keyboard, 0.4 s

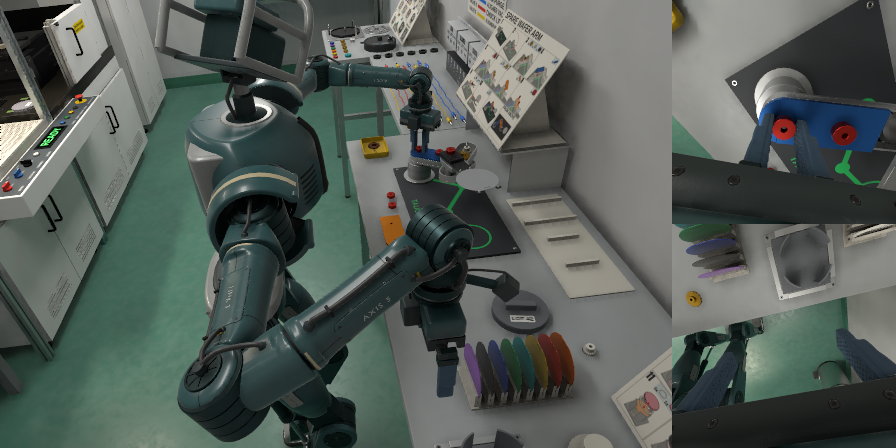R 90 574 450, 1 100 0, 8 0 -100, 110. L 190 733 1336, 0 100 -1, 81 0 -59, 24. Base. Camera 837, -5 60 80, 100 9 0

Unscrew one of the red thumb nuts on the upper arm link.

L> a1 q47 x14
